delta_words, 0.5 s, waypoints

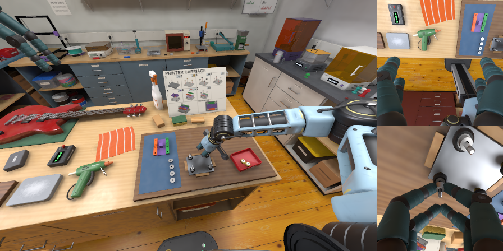R 82 518 347, -16 96 24, -82 1 -57, 6, tips 18 -11 131, 19 11 131, -19 6 129, -19 -6 129. L -372 97 282, 0 100 0, 98 0 17, 112, tips 19 66 131, 19 -66 131, -19 -66 131, -19 66 131. Base. Head -10 45. Camera 1448, 0 71 70, 100 0 0

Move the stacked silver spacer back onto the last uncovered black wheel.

R down 8 tipaway 0 close 6t500510496i500483492m500490495r500510495 L right 0 tipaway 0 B500500500
